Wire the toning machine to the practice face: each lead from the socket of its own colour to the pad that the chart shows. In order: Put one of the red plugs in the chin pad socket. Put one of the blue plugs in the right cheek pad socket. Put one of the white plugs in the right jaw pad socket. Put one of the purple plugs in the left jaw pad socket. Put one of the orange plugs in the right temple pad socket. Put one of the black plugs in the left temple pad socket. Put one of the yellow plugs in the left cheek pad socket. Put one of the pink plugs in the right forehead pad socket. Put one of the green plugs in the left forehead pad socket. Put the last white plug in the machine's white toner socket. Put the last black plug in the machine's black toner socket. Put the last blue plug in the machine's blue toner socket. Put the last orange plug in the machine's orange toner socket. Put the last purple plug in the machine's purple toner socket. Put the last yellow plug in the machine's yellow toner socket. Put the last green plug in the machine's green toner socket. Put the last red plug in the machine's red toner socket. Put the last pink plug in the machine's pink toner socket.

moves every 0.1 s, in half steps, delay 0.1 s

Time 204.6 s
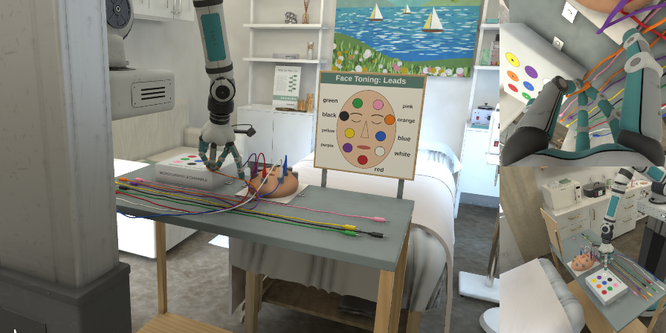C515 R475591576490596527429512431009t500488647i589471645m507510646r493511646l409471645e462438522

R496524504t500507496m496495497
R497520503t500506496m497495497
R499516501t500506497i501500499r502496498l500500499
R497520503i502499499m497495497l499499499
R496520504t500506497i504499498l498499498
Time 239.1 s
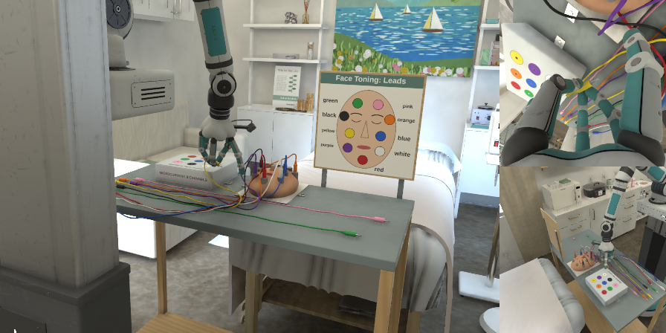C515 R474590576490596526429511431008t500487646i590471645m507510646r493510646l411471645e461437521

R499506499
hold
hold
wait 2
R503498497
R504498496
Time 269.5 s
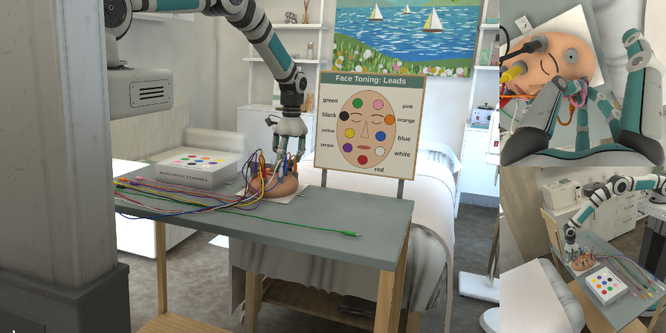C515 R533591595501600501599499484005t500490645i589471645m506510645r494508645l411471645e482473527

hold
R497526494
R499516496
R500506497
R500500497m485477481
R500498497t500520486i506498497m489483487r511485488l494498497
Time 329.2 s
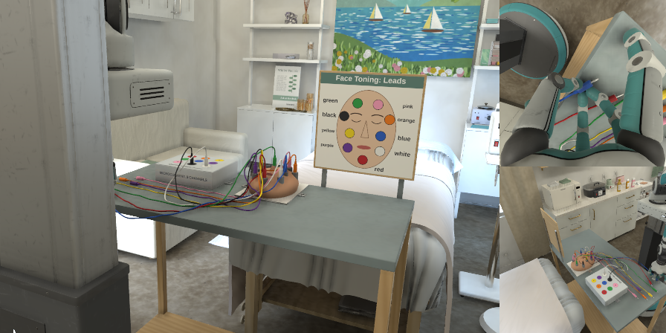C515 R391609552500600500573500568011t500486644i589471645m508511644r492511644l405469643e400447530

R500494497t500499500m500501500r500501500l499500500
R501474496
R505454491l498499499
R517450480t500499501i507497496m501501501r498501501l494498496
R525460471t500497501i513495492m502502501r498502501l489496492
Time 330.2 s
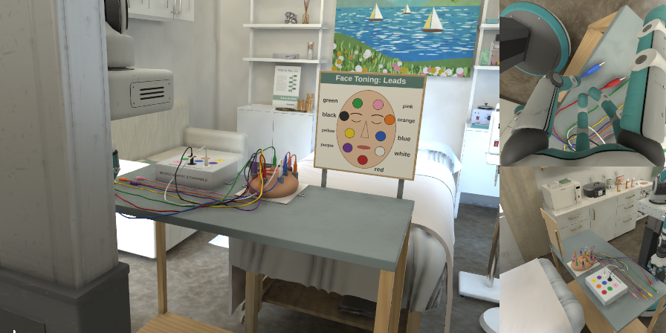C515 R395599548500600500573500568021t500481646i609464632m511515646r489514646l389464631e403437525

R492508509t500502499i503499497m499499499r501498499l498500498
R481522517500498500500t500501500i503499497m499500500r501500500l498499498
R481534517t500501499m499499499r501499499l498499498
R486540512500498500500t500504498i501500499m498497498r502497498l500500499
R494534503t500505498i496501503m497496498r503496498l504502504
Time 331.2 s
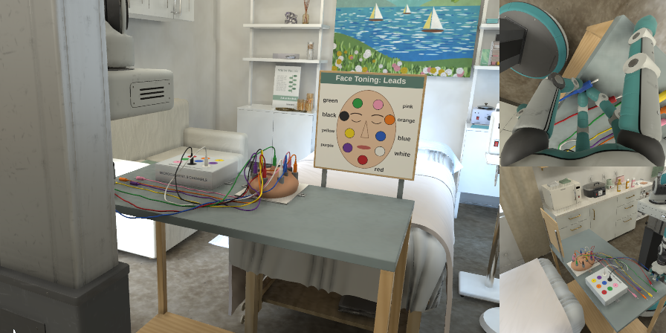C515 R390609552500600500572500569014t500485645i607465635m509512645r491512645l392465634e400447530

Rt500504498i501500499m498497498r502497498l501500500
Ri497501503l504501503
Ri496501503l504502503
Ri496501503m499498499l502501502
Rl501500500
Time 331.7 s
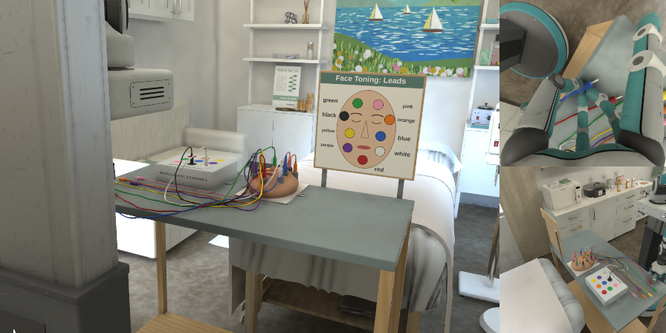C515 R390609552500600500572500569011t500487644i603467638m508511645r492511645l400468640e400447530

Ri496501503
Ri497501502l499500499
hold
hold
hold
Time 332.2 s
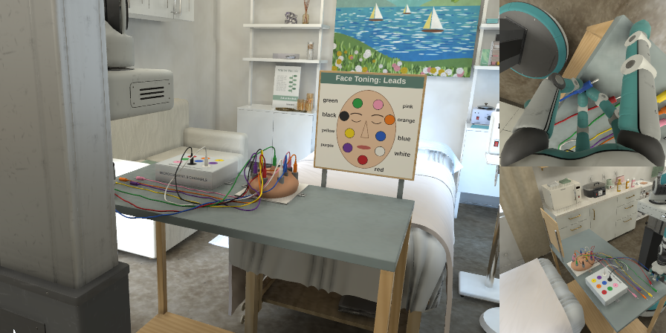C515 R390609552500600500572500569011t500487644i596469642m508511645r492511645l404469643e400447530

Ri503499498
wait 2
Rt500501500i501500500m499499500r501499500l498499499
Rt500501500i498500501m500499500r500499500l499500500
R503486497t500499500m500501500r500501500
R503462494i499500501m501501500r499501500
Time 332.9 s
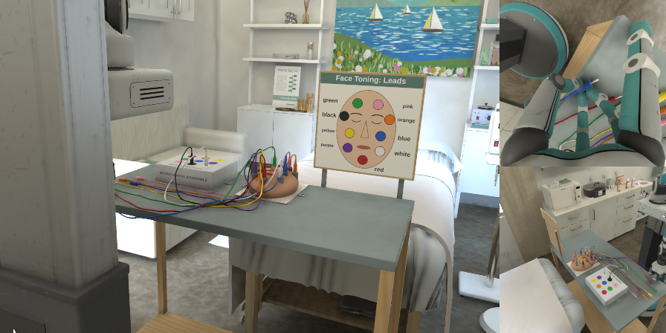C515 R391609552500600500572500569012t500486645i597468642m508511645r492511645l404469643e400446530

R510450487i499501501
R522454474t500498500i505499497m501501500r499501500l493498496
R524468473t500497501i507498495m502502501r498502501l488496491
Rt500497501i512496491m502502501r498503501l490496493
Rt500497501i508497494m502502501l491497493
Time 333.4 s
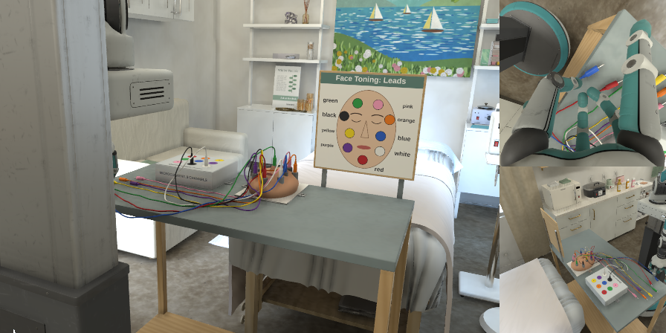C515 R394599548500600500572500569017t500483645i602467638m510513646r490514646l396467637e403437525

Rt500498501l492497493
R501498499i504499496r499501501
Rt500499501i506498494m500501501l495498495
R496504504t500501500
R485516516500502500500t500504498i502500499m498497498r502497498l501500501
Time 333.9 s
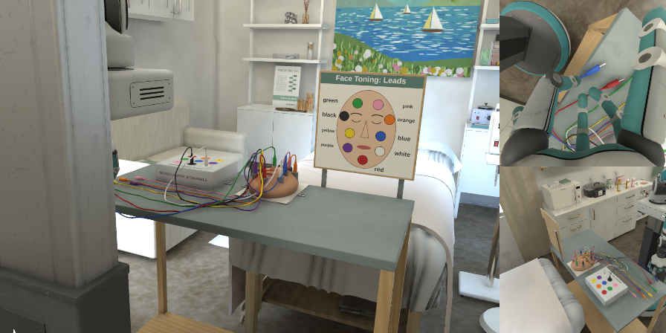C515 R394599548500600500572500569022t500481647i610464631m511515647r489515647l388464630e403438525

R482530519t500501500i502500499m499499500r501499500l499500500
R485542516500502500500t500502499i500500501m499498499r501498499l501500501
R492538509t500504498i497501502m498497498r502497498l503501502
R499526501t500505498i494502505m497496498r503496498l506502506
R501512499t500499501i502499498m500501501r500500501l497499498
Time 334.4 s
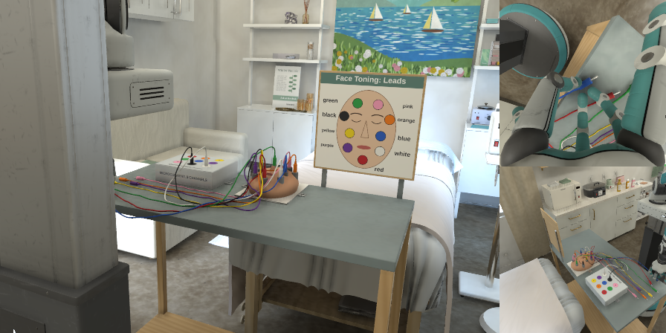C515 R390609553500600500573500568012t500487644i609465632m508511644r491512645l392465634e400447530

Rt500499500i500499500m500499500r501499500l497499497
Rt500495503i504499497m503503502r498503502l495498495
Rt500498502m501501502r499501502l497499497
Rt500502502m499499502r501498502
Rt500503501m498497501
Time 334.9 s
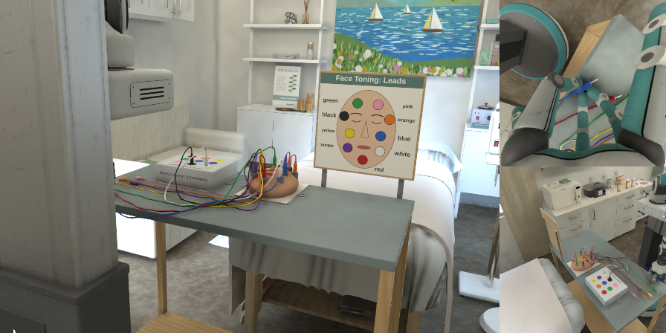C515 R390609553500600500573500568014t500485646i613464629m509512646r491512646l388463630e400447530

Rt500504500m497496500r503496500
Rt500500499m497495500r501499500
Rt500503498m498498498r502497498l500500501
Rt500507496i497501502m497496496r504496496l504501503
Rt500509496i493502506r504495496l506502505
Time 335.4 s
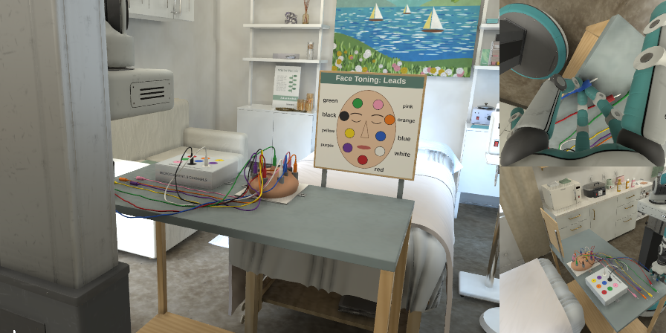C515 R390609553500600500573500568009t500486647i612464630m507510646r493510646l388463630e400447530

Rt500507496r503496497l508503507
Rt500506497i494502505m497495498l506502505
Ri494502505m497495497
Ri494502505l502501501
Ri494502504
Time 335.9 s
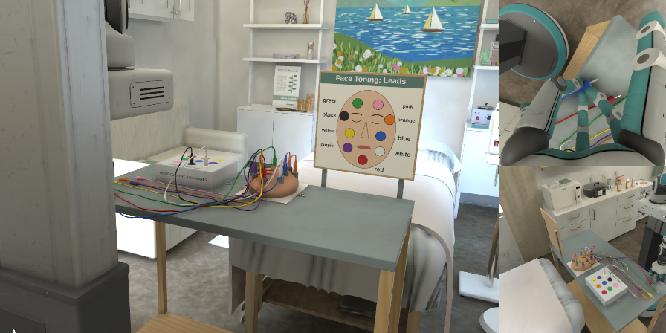C515 R390609553500600500573500568009t500487646i604467637m507510646r493510646l399467639e400447530

R501496496t500508496m497494497r503494497
R503478497t500509495m496493496r504493496l504501503
R506454503500496500500t500510495i496501502l506502504
R515432520497480497500i495501503l504501503
R528424540494458494500i495502503l500500499
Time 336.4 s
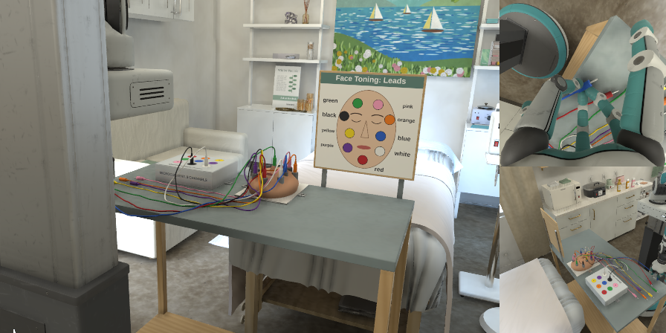C515 R392600555501600499569500572008t500488646i596469642m507510646r493510646l404469643e402440527

R544428570493432490500
R555434589494412486500i497501501r504492496l497499498
R560436599497404483500
R561436601498402482500i498500501
R563438599501402482500i498501501
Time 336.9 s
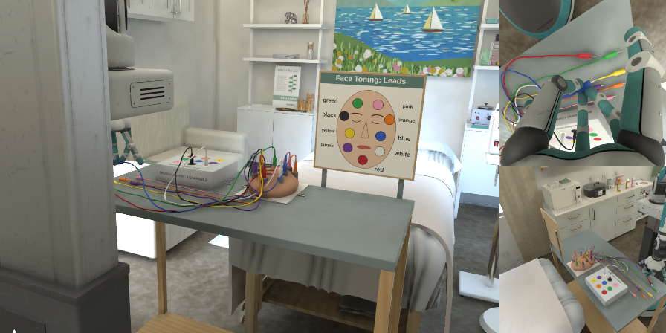C515 R405584576512599500506500600008t500488646i591471644m507510646r493510647l402468641e411434525

R561444592504408482500
R550466575507424484500
R536496557507444490500
R523540536504468496500
R513572518503486497500
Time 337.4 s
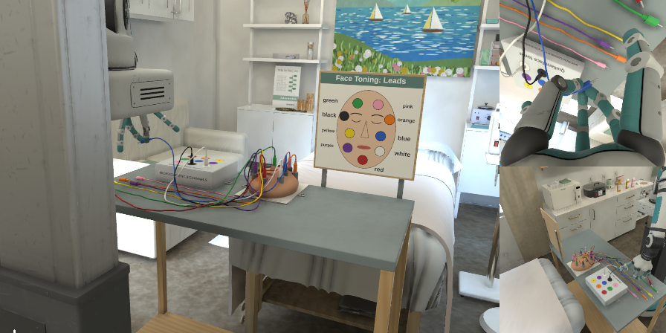C515 R418576597520597515441500581008t500488646i589471645m507510646r493510647l400468640e417436528

R506572508
R503552503
R501526499
hold
hold
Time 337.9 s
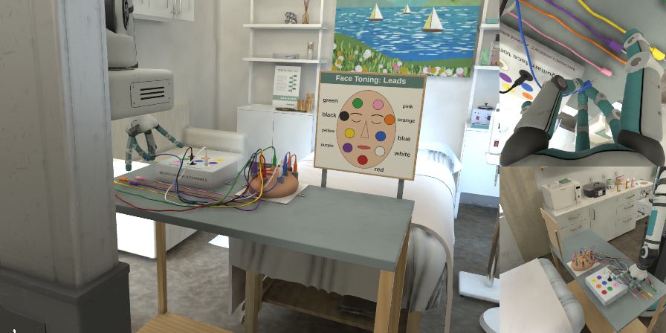C515 R419591599521597516438500579008t500488646i589471645m507510646r493510647l400468640e416445533

hold
R504510499
R507520501t500507496m498494497r502494496
R507522501t500506497r502494497
R506518500m499495498r501495497
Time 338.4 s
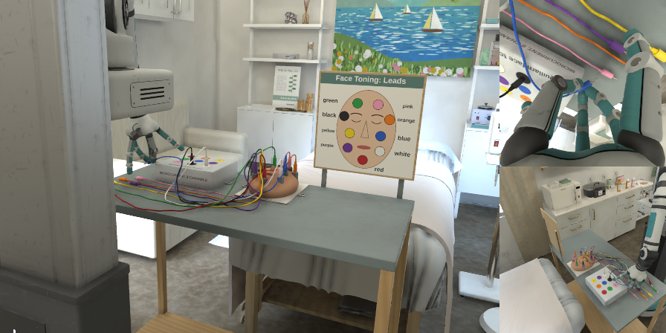C515 R420595600521597516438500579009t500487647i589471645m507510646r493509646l400468640e416448535

R506514500t500506497i501499499
R506518500t500506497i502499499m499496498r500496498l499500499
R507520501t500506497i503499498r500497499l498499498
R506516503i504499498r499497500
R504508501i504499498r500498500l496499497
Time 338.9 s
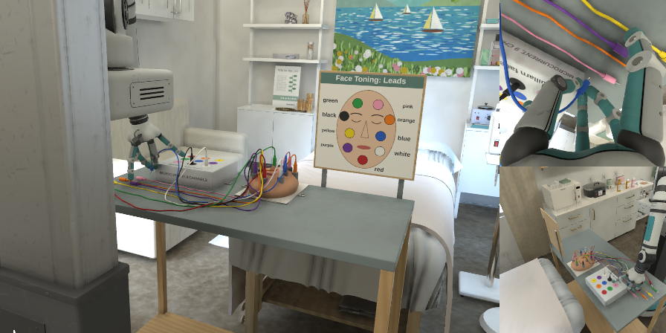C515 R421599601521597516438500579009t500487647i592470643m508509647r493508646l402468641e417451537

Rl495498496
Ri502499499m497496497l494498496
Ri502499499
Rt500504498
hold
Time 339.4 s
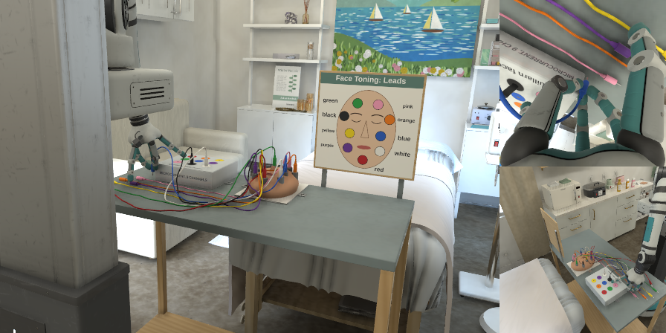C515 R421599601521597516438500579009t500488646i596469642m509510647r493509646l397466638e417452537

R500494497t500505497i501499499m496495497r501497498l498500499
R494482492t500508495i499500500m494493495r503495497l500501500
R490462487i497501502m494493496l502501501
R487430485i495502503l503501502
R490402487m495492495l505501503
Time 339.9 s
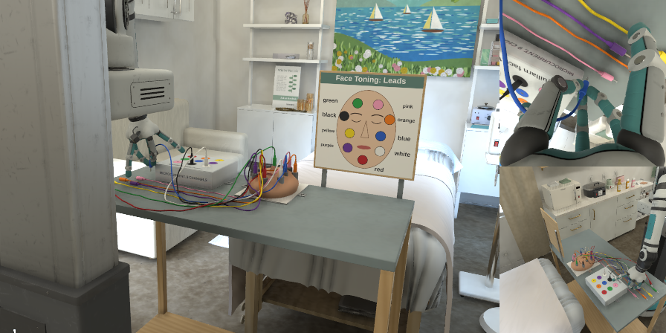C515 R419588599521596516438500579008t500489646i593470643m508510647r493508646l399468639e416445533

R498394493499504501500i496501502r504495497l506502504
R508406500499512501500t500508495m494491494r505495496
R528438508496534504500i498501501l504501502
R550470515495558509500
R567490520496576513500
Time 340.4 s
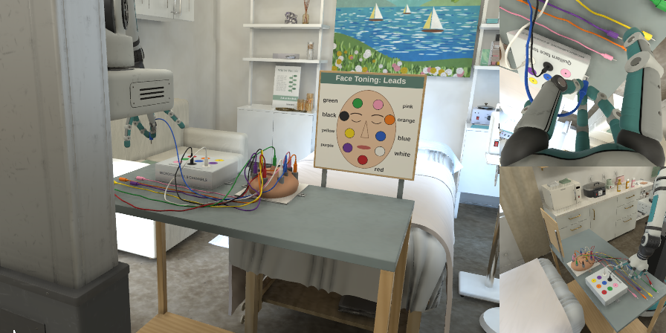C515 R426571601520598507467500594007t500489645i590471645m508510646r493508646l406469643e420434526

R575498523497586514500t501508496r504496497l503501501
R581498522499590513500
R580498521502592513500r504497497l504501502
R580498521504592513500
R578498520507590513500
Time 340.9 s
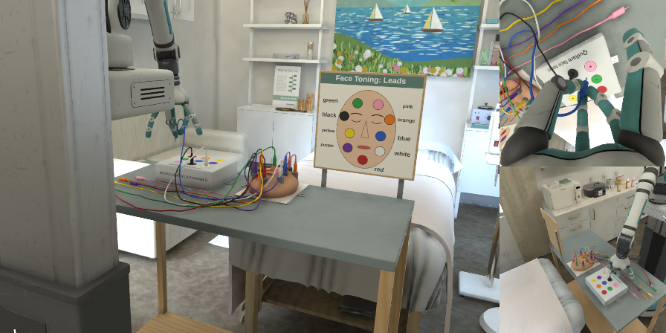C515 R445571606509600496542500591007t500489646i590471645m508510646r493508646l410471645e434441532

R574500518509584511500
R565508516509574508500
R545532510506552506500
R526554505506528503500
R510556501503512500500
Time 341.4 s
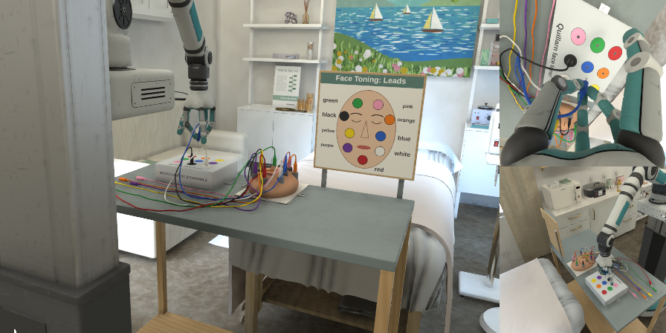C515 R459580611500600500586500552007t500489646i590471645m508510646r493508646l411471645e444449535

R501542499
R500522497m494493495r505494496
hold
hold
hold
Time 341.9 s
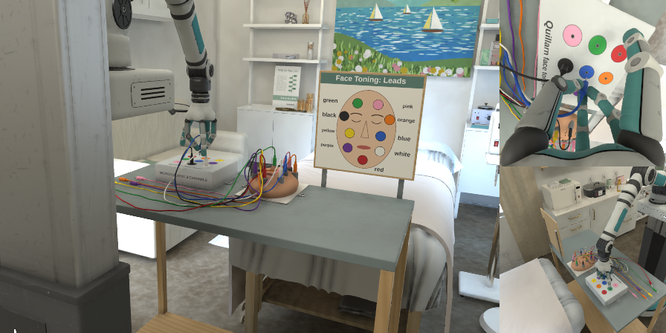C515 R459584611500600500586500551007t500489646i590471645m507510646r493508646l411471645e445453537

hold
R499508499
R497518500t500507496m496494496r504496497
R497520500t500506497
R499516499m496495497r503497498
R500512497t500505497
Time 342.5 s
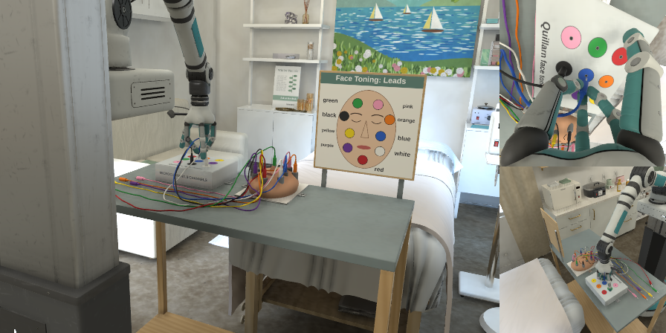C515 R459588611500600500586500551008t500488646i590471645m508510647r493508646l411471645e444456538

R500508497
R499504501i501500500l499500499
R496502507t500505498i501499499m497495497r503497498
Ri501499499l498500499
R499500501i502499499
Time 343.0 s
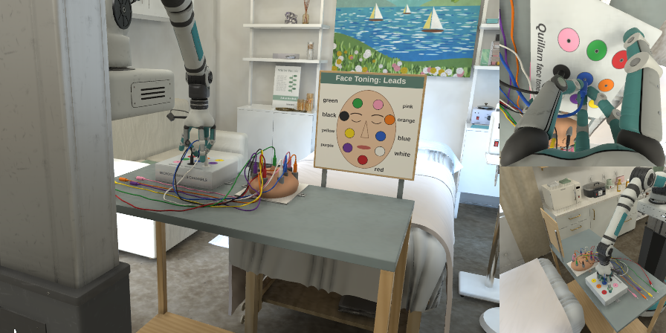C515 R458590613500600500586500551008t500488646i590471645m507511647r493508646l410470644e444458539

hold
Rl499500500
hold
hold
R503502497t500506496i501500499m496494496r503496497l499500499
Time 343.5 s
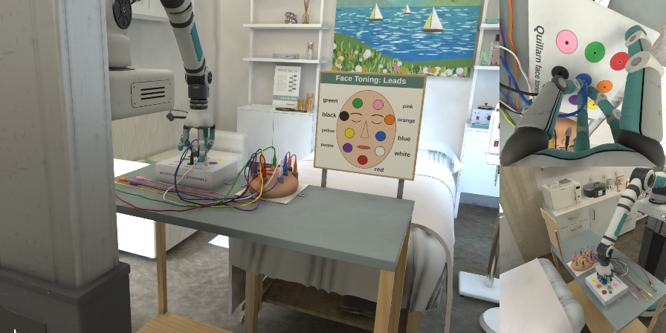C515 R458590613500600500586500551007t500488646i592470644m507511647r493508646l407470643e444458539

R503506497t500511494i502500499m493490494r506493495
R503510497t500514492i500500499m492488492r508491493l501500500
R501510496i498501501l503501501
R501508496t500513492i497501501m492488492l504501502
hold
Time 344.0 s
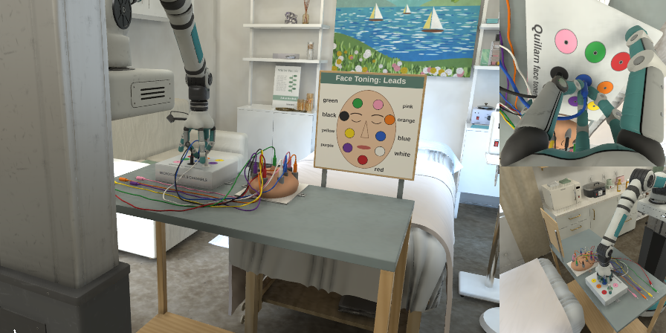C515 R458591613500600500586500551006t500490646i591471644m507511647r494508645l409470644e444459539

hold
R501498499
Ri499500501
hold
hold
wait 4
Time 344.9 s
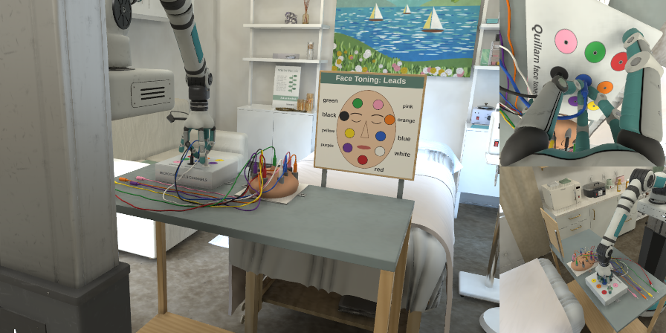C515 R458591613500600500586500551006t500490646i589471645m507511647r494508645l410470644e444459539

hold
Rt500511493i502499499m493489493r506492494l499500500
Rt500504496i511496494m497494496r502498497l490497495
Rt500497500i517495490m501501499r498504500l484495490
R500498497t500494501i516495489m502503500r497506501l483495488
Ri512496491m503503500r497506502l488496490
Rt500496501i509497492l492497493
Rt500499501r499501501
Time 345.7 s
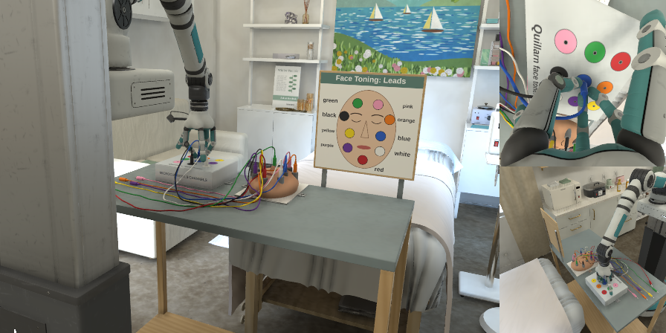C515 R458591613500600500586500551017t500483646i609464632m510513646r491513646l391464632e444459539

Rm500500501
R499494499t500501500i503499497
R499492499m499500500
R500492500
hold
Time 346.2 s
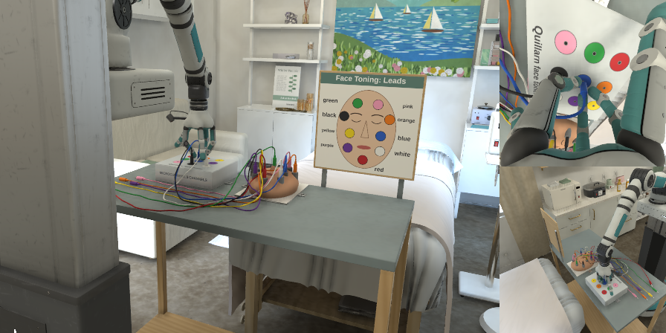C515 R458590613500600500586500551017t500483647i612464630m510514647r490514647l388463629e444458539

R501496499
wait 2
Rt500504500i501500499m498497500r502497500
Rt500505500m497496500r503496500
Rt500505500m497496500r503495500
Rt500505500m497495500r504495500
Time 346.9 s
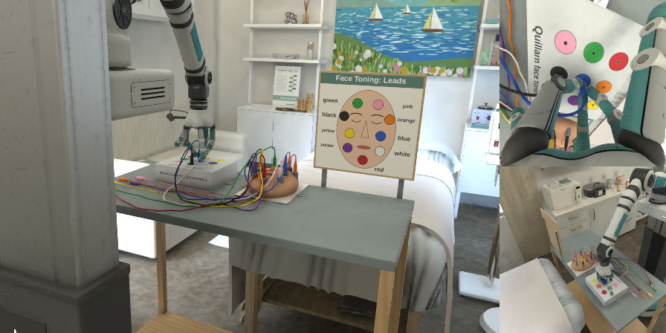C515 R458590613500600500586500551010t500487647i611464631m508511647r492511647l388463629e444458539

Rt500501499m499498499r501498499
Rt500506496i501500499m497495496r504495496l502501502
Rt500511492i498501502m494492493r506492493l505502505
Rt500514492i495501504m493490493r508491493l506502505
Rt500513492i493502505r507491493l506502505
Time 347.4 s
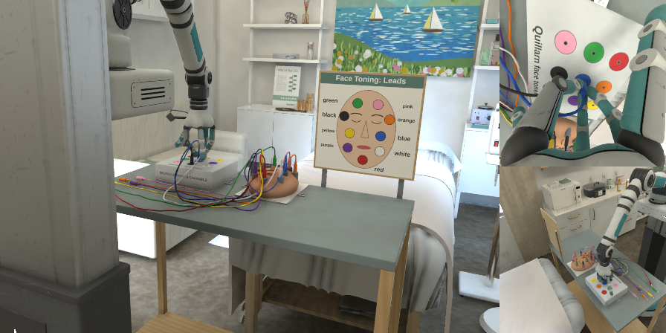C515 R458590613500600500586500551007t500489646i608465634m507510646r493509646l391464633e444458539

Ri493502505m493491494l506502505
Ri494502505l506502505
Ri494502504l506502504
Ri494502504l506502504
Rt500509495m495493495r505494495l505502503
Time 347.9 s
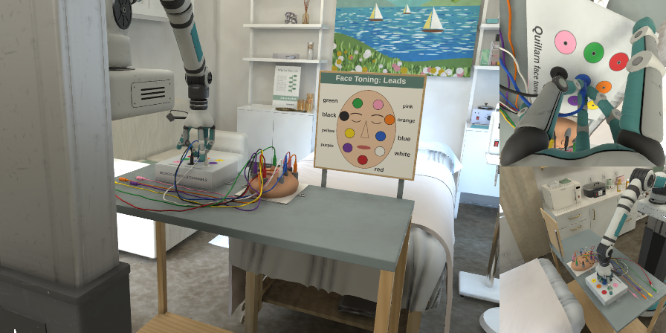C515 R458590613500600500586500551007t500489646i598468641m507510646r493509646l401467640e444458539

Ri496501502l506502504
Rm495493496
R500494497i497501502r505493496l504502502
Ri497501501l502501501
hold
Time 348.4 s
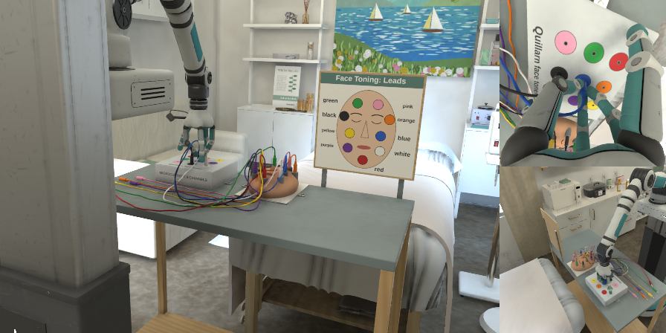C515 R457590613500600500586500551008t500489646i591470644m507510647r493509647l406469643e444458539

Rm495493495l502501501
Rt500512493i499500500m494491494r507491494
Rt500519488i501500500m490486489r511486489l501500500
R501496496t500523484i500500501m488483486r513483486l501501500
Ri499500501l502501501
hold
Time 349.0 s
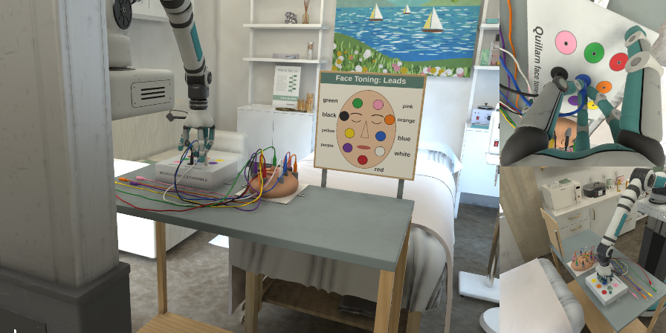C515 R458590613500600500586500551006t500489646i591470645m507510646r494509646l408470644e444458539

R501502496i500500499l502501501
R501510496i500501500
R500516494i499501500r512484487
R500522492t500524482m487481484r513482484
R500528492t500527479m485479482r515480482
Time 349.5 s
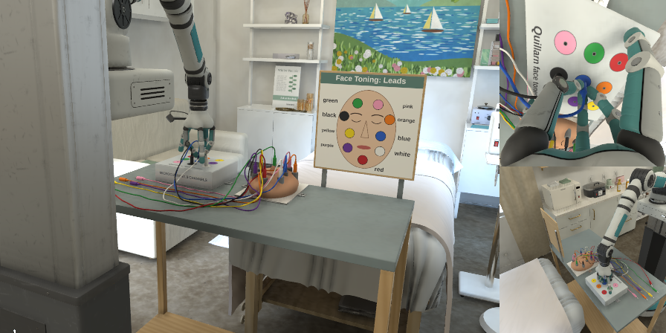C515 R458591613500600501586499551005t500490646i589471645m507509646r494508646l410471645e444459539

R501530490t500529477m484477480r516478480
R500522492
hold
hold
R500508494
R501496496m484478481r516479481
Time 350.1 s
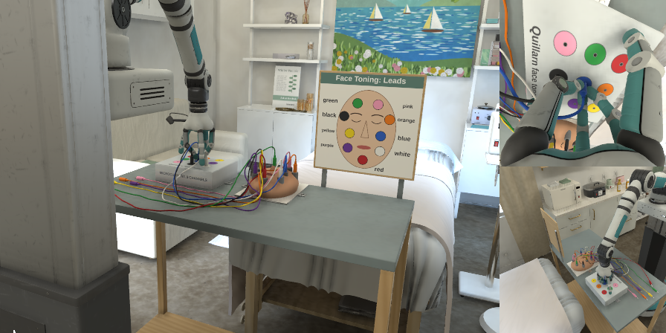C515 R458592613500600501586499551005t500490646i589471645m507509646r494508645l410471645e444460540

R501496499t500521485i506498497m489484487r511485487l495498497
Rt500505495i513495492m497496496r502497496l487496492
R501496496t500493500i518494489m504505500r496506500l482494489
Rt500492501i514495491m505506501r495507501l484495489
Rt500492502i510497492m505506502r495508502l489496491
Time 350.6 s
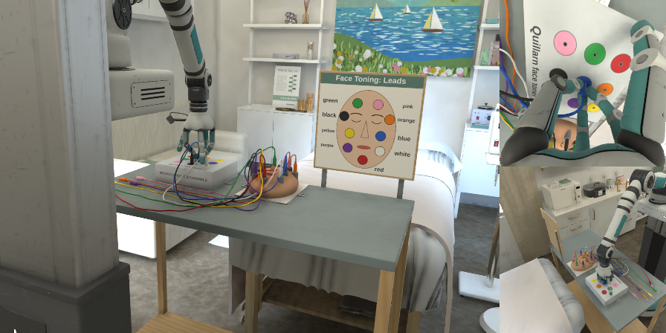C515 R458592613500600500586500551015t500484646i607465635m509513645r491512645l392465634e444459539

Rt500496501i506498494m502503501r498504501
Rt500499500
Rt500501500i502499498r501499500
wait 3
Ri504499496
hold
R501500499
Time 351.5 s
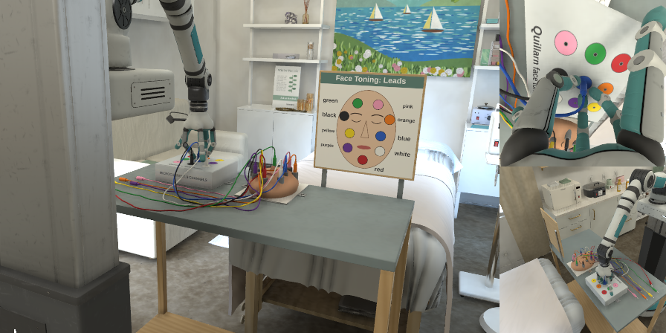C515 R458592613500600500586500551022t500481647i608465633m511516647r489515647l388464630e444459539

hold
hold
hold
R501476496
R499450496
R491422495500496500500
